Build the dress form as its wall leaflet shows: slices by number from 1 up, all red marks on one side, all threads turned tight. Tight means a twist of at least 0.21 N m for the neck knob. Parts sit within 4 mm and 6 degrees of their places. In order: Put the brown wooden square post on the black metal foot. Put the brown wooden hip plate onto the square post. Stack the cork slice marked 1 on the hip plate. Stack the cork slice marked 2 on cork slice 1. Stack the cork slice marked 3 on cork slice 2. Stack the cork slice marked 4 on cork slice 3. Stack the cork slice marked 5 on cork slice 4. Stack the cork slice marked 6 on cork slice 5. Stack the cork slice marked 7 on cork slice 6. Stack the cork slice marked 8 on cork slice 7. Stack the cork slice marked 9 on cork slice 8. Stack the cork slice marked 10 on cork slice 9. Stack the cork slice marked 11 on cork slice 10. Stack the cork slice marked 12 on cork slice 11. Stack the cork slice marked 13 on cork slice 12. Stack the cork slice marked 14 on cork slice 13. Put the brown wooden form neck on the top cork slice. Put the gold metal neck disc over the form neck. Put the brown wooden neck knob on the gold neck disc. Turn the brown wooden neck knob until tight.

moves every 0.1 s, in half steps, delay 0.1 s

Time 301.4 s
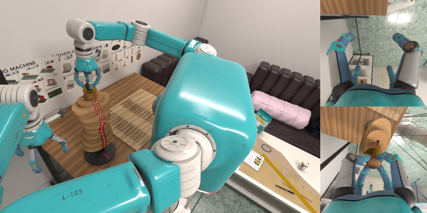C540 R439605401499600499541500409023t500482622i518500622m500518622r481500622e484565456 L424623330498600501598502520107t500560623i560500623m500440623r439500623e448572260

R500514500502602498500e500500500
R502514502499602496500
R502514502500602498500
R500514502502602498500
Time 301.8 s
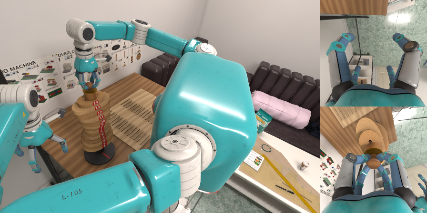C540 R439605401499600500467499406023t500482622i518500622m500518622r481500622e484564456 L423623330498600501598502520107t500560623i560500623m500440623r439500623e448572260

R500514502501602496500
R502514500499602496500
R502514500500602498500e500500502
R502514502500594498500e500496502
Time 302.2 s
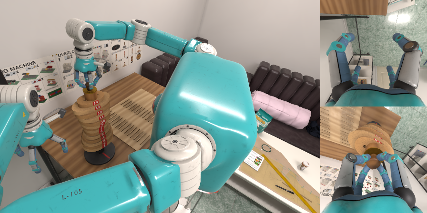C540 R439605401499600500411499455023t500482622i518500622m500518622r482500622e484564456 L423623330498600501598502520107t500560623i560500623m500440623r439500623e448572260

R502514502500560498500e501504504
hold
hold
hold
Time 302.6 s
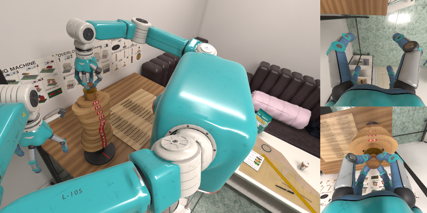C540 R439605401499600500400499499023t500482622i518500622m500518622r482500622e484563456 L424623330498600501598502520107t500560623i560500623m500440623r439500623e448572260

R502514502500532498500
R502514502500564498500
R500514500499574496500
R500512500499570496500
